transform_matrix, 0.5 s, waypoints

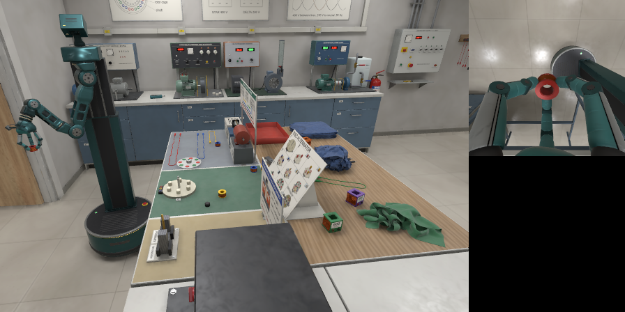R 268 -326 149, 0 0 -100, -77 64 0, 33, tips 0 -26 151, 22 13 152, -21 12 152. Base. Camera 1982 376 752, -87 26 -42, 29 96 -1
matrix: -0.641 -0.768 -0.002 0.268 -0.768 0.641 -0.001 -0.326 0.002 0.001 -1.000 0.149; gripper: 0.033; thumb: 0.000 -0.026 0.151; index: 0.022 0.013 0.152; middle: -0.021 0.012 0.152
base: 0.000 0.000 0.000

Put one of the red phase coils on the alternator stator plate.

matrix: -0.641 -0.768 -0.003 0.268 -0.768 0.641 -0.002 -0.325 0.004 0.001 -1.000 0.149; gripper: 0.019; thumb: 0.000 -0.008 0.144; index: -0.008 0.005 0.137; middle: 0.008 0.000 0.136
base: 0.158 0.016 0.213
